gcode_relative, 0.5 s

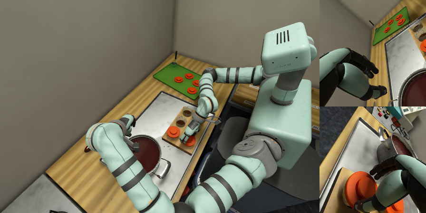R 336 169 82, 0 0 -100, 34 94 0, 56, tips 12 5 105, 18 73 106, 3 73 105. L 521 358 264, 10 -14 -98, -37 91 -17, 27, tips 12 -19 105, 17 -58 105, 4 -59 105. Base. Camera 246 563 772, 36 -54 -76, -84 -54 -2

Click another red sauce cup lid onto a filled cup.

T1 G91 G1 X1.2 Y-2.2 Z9.9 A0.0 B0.0 C-0.2 S56.6
T2 G91 G1 X0.0 Y0.0 Z0.0 A0.0 B0.0 C0.0 S26.2
